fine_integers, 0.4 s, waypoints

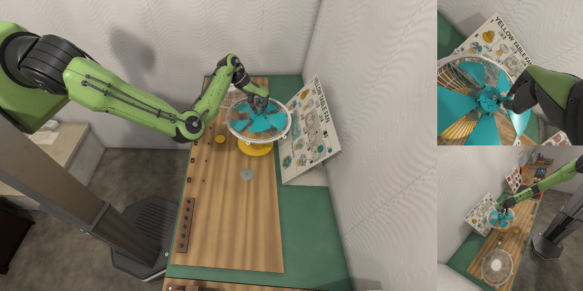R 448 -564 245, -24 -14 -96, 33 -94 6, 1, tips 17 36 124, 16 59 125, 6 45 63, -10 43 55. Base. Camera -213 -687 887, 55 27 -79, 35 -93 -7
44757,-56414,24510,29774,4893,-3918,71,1662,3633,12384,1587,5903,12478,629,4506,6268,-985,4282,5530,0,0,0

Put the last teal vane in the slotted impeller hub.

44759,-56493,23485,29684,5275,-3878,45,1762,6133,11284,2051,3327,11238,625,4515,6271,-981,4202,5585,-11,0,6
